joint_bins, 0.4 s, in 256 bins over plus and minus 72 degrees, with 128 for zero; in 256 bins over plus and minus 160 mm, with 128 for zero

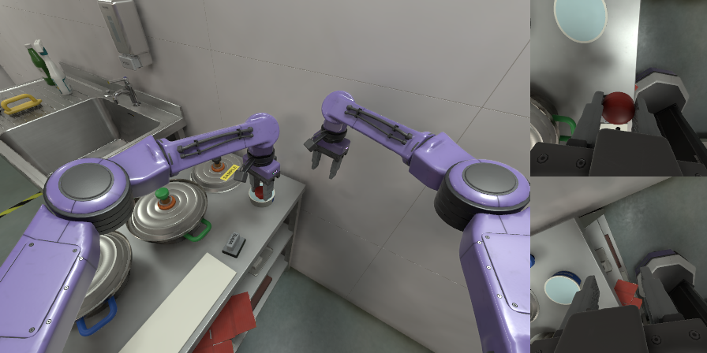R joints 101 23 72 51 -41 -103 104, 658 -212 195, 0 1 -100, -71 -70 0, 54. L joints 103 3 70 58 -39 -97 36, 584 -12 183, 0 0 -100, -71 -70 0, 38. Torso joints 762. Base. Camera 132 -6 682, 72 -3 -70, -4 -100 0

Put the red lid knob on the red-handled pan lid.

128 128 128 128 128 128 128 147 128 128 128 128 128 128 129 0 128 128 128 141
